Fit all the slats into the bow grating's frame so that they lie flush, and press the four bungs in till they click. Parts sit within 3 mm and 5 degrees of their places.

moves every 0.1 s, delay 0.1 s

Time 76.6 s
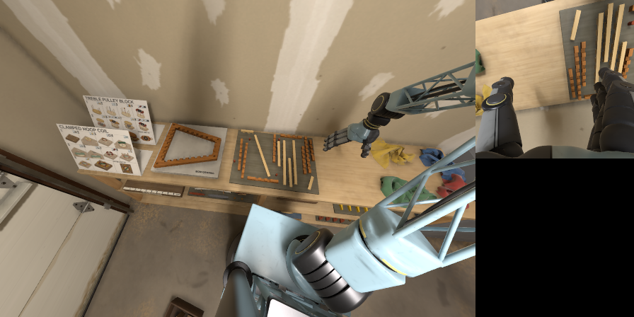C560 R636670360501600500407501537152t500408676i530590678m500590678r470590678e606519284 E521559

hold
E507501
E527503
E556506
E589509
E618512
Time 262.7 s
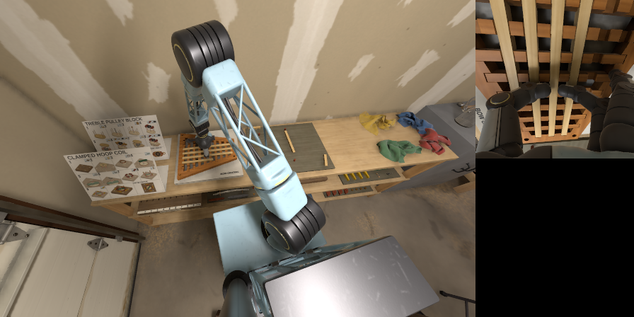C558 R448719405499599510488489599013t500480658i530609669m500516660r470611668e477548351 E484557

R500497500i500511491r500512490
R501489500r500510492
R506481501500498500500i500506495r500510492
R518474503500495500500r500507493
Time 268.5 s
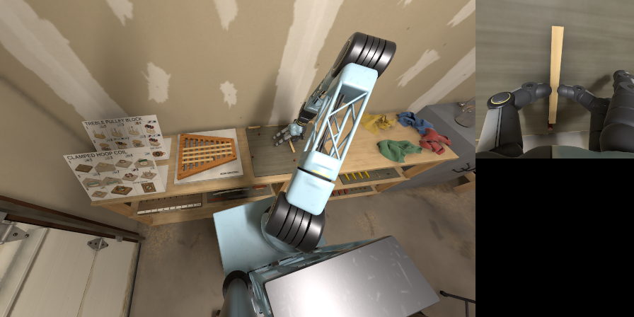C558 R593726428489599499401489487009t500482658i530610668m500514660r470611668e586560368 E484557

R499473500i500498501r500497502
R496465500500501500500
R485464499500504500500
R471468498499508500500
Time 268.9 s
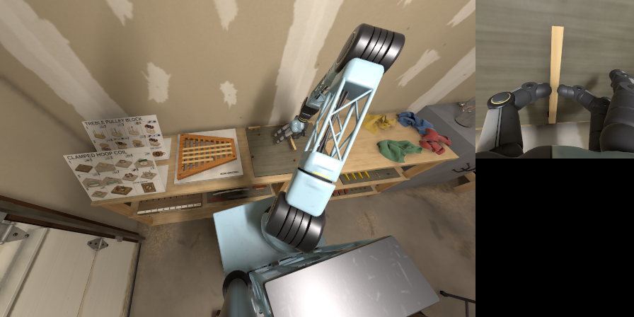C558 R592714428489599500401489488009t500482658i530606670m500514660r470605671e582550362 E484557

R454479498499512500500e465478496
R442488497499515501500e458482501
R435494496500517501500e456485502
R434495495500518500500
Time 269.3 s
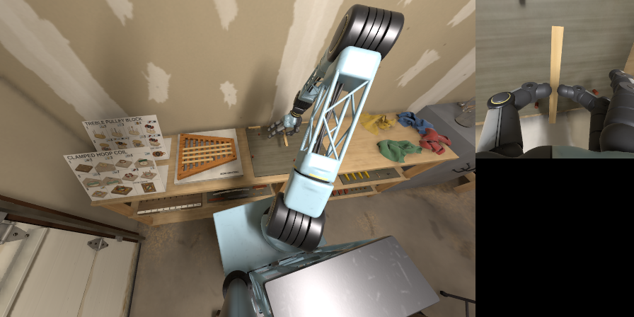C558 R572706427488599501401488507009t500482658i530606670m500514660r470605671e566542361 E484557

R433496495499518500500
R433496496499518501500
R433497496500518501500
R435497495500517501500
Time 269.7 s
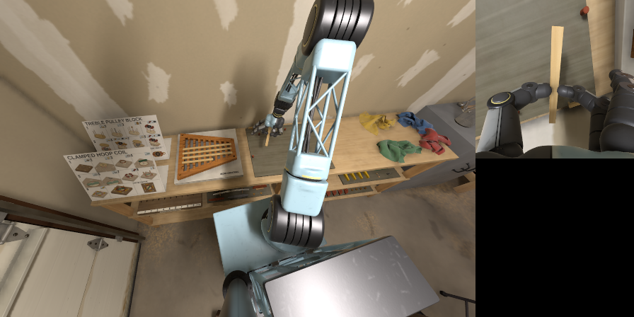C558 R548705426489599504405488530009t500482658i530606670m500514660r470605671e551539362 E484557

R435497496500517501500
R436498496500517501500e447496494
R438499496500517500500e451498493
R438499496500516500500e462499494
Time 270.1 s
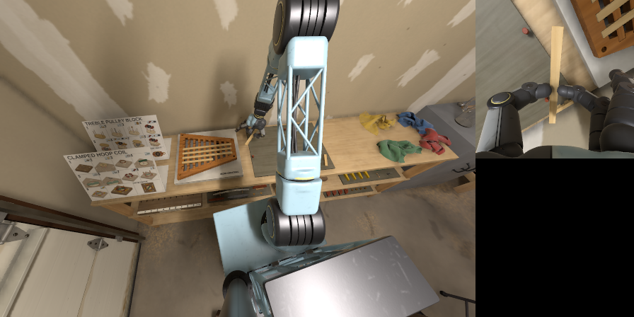C558 R521704425489599507416487553009t500482658i530606671m500514660r470605671e531536360 E484557

R439499496501516500500e470500495
R440500496501516501500e471502495
R439501496501516501500e469504496
R440502496500516500500e468506496
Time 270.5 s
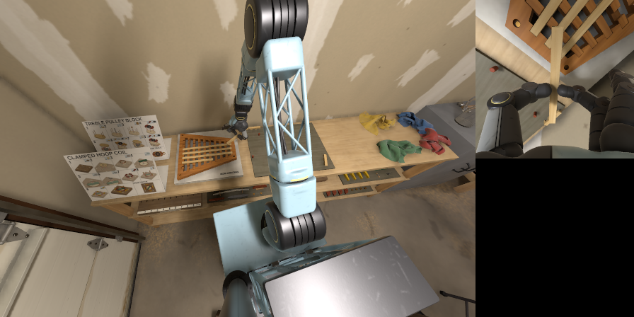C558 R492703423491599511433486573009t500482658i530606671m500514660r470605671e512537357 E484557

R440502496500517500500e466507496
R438504496501517501500e465510496
R437504496501517501500e464511495
R437505496501517500500e465514496
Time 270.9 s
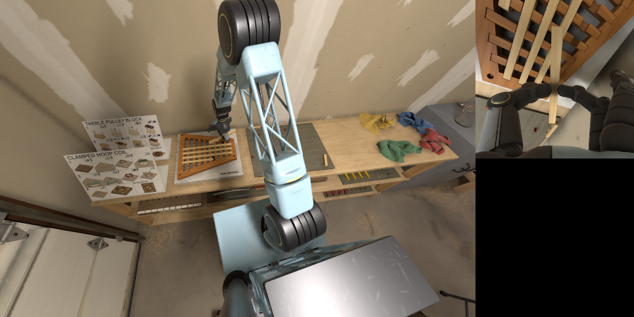C558 R466705422493599513452485587009t500482658i530606671m500514660r470605671e497541356 E484557

R437505496501518500500e462515494
R438504496501518500500
R441505496501516500500
R452508496501513500500
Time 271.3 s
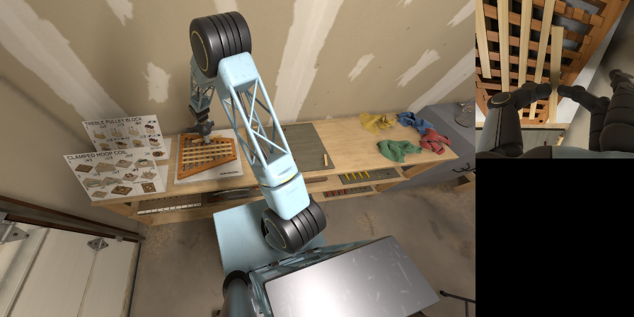C558 R443707421496599515473485595009t500482658i530606671m500514660r470605671e485546353 E484557

R466512497501509501500
R483514499501505501500
R494513500
hold
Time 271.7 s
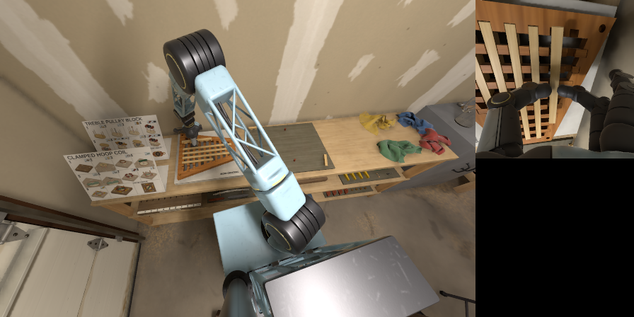C558 R428711420498599516487484598009t500482658i530606671m500514660r470605671e471553350 E484557

hold
R501499500
hold
hold
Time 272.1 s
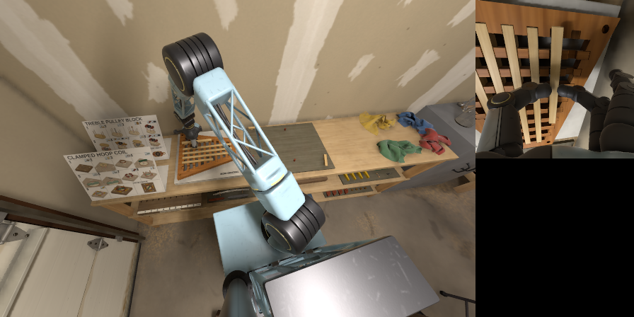C558 R428713420498599516487484598009t500482658i530606671m500514660r470605671e470554350 E484557

hold
hold
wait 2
R500502501500501499500
R501503501
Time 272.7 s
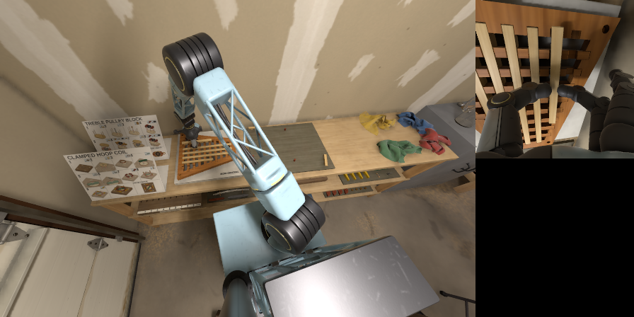C558 R428713420498599516487484598009t500482658i530606671m500514660r470605671e470554350 E484557

R500505501
R501504501
R501504500
R500504500
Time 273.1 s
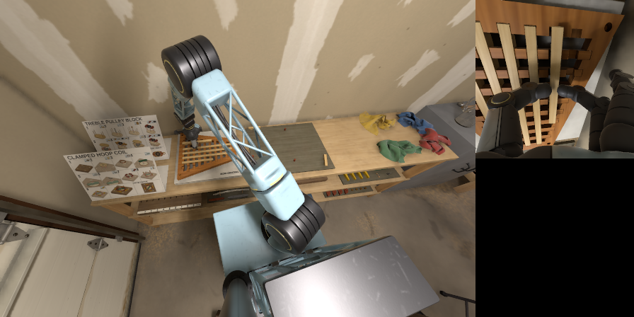C558 R428715421499599516488484598009t500482658i530606671m500514660r470605671e469556351 E484557

R500505500
R500504500
R500504500
R500503499
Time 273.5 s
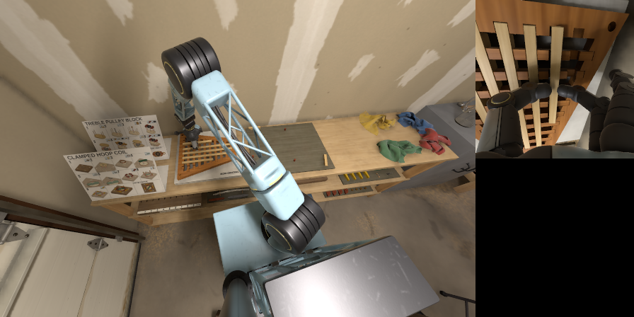C558 R428717421499599516488484598009t500482658i530606671m500514660r470605671e469557351 E484557

R501502498
R501502498
R500502499497500499500
R500502501494500499500
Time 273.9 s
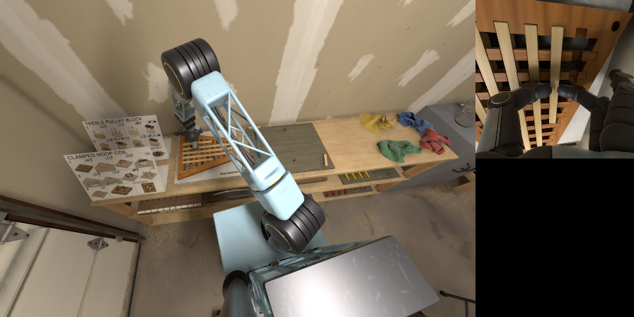C558 R428718420499599515488485598009t500483658i530606671m500515660r470605671e468558352 E484557

R500503502492500499500
R500502502492500499500
hold
hold
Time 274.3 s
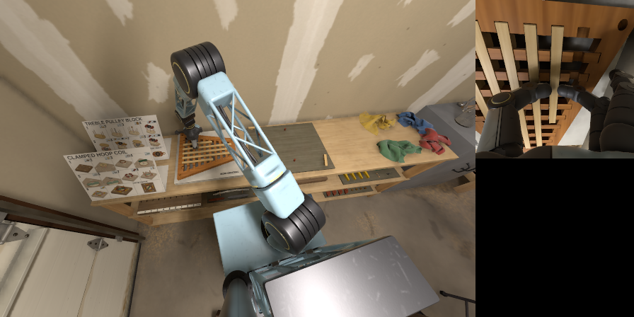C558 R428719420501600506487495599009t500483658i530606671m500514660r470605671e471561357 E484557

hold
hold
Rt500502498m500497499
Rt500501500m500499500
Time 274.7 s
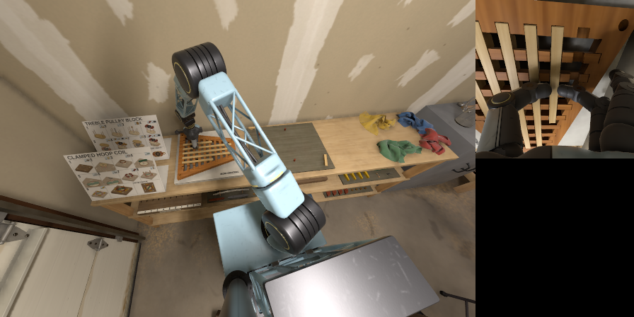C558 R428719420501600505487495599009t500483658i530606671m500514660r470605671e472561357 E484557

Rt500499500m500501500
hold
Rt500498500m500502500
Rt500497500i500508495m500503500r500508495
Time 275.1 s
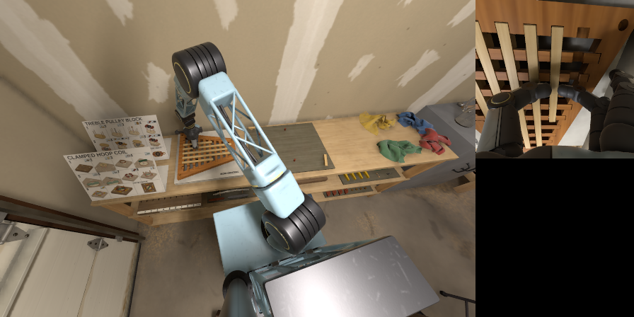C558 R428719420501600505487495599010t500482658i530606671m500515660r470605671e472561357 E484557

Ri500513492r500513491
Ri500514491r500515489
R500498500i500511492r500512491
R500492500i500506495r500508494
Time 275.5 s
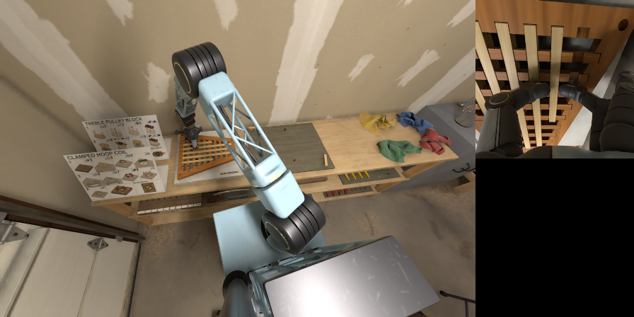C558 R428719420501600505487495599015t500480658i530619662m500518660r470618662e472561357 E484557

R503484500i500504496r500504496
R512476499500498500500
R525474497500496500500i500502498m500501500r500501499
R542480495500494500500i500503497r500505496
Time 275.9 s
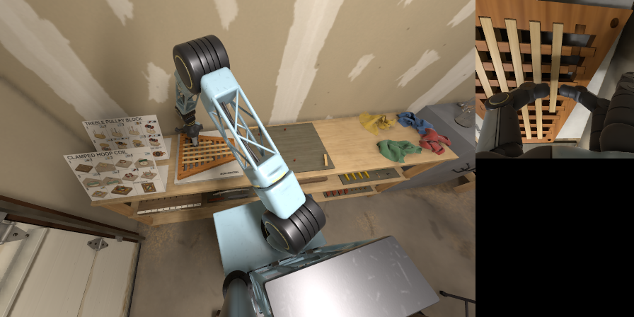C558 R431712420501600506486494599015t500480658i530621660m500518660r470620661e474557356 E484557

R556490492500491500500i500503497r500505496
R564495492500490500500i500505496
R566496492500490501500i500503497
R566496492499490500500i500505496
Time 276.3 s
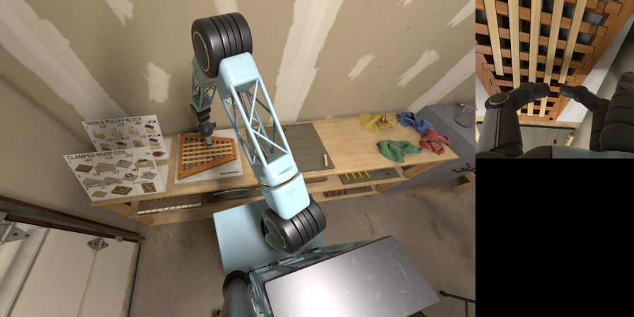C558 R458707417499600507472493596016t500480658i530623658m500519660r470624658e493543356 E484557

R566497491499489500500i500502498
R566497492500490500500i500501499
R566497492500490500500
R566497492500490500500i500502498
